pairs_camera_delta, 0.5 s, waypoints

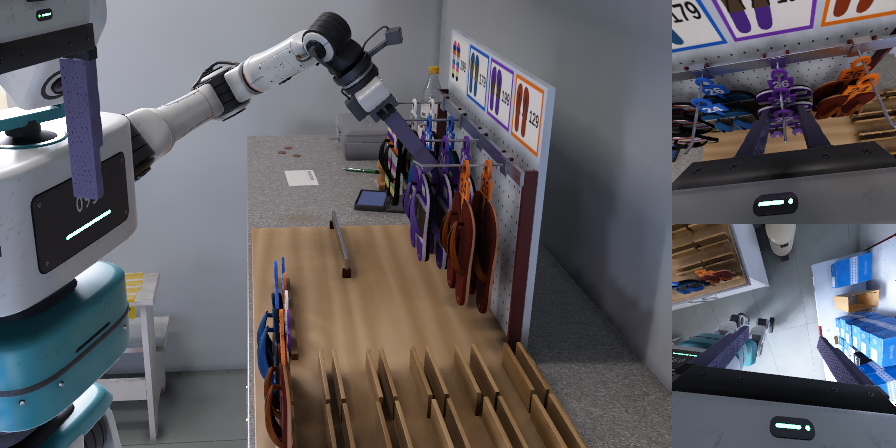R -234 -11 651, -1 93 36, -28 34 -90, 128. L 148 -111 1378, 63 70 34, 11 36 -93, 49. Base. Camera 1572, 1 -93 -36

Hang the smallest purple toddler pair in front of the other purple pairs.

R: position x=+0 y=+0 z=+0 | L: position x=+0 y=+0 z=+0 rotation rx=-0.3 ry=+0.1 rz=+0.1 grip=+13 | base forward=+0 left=+0 turn_left=+0.0
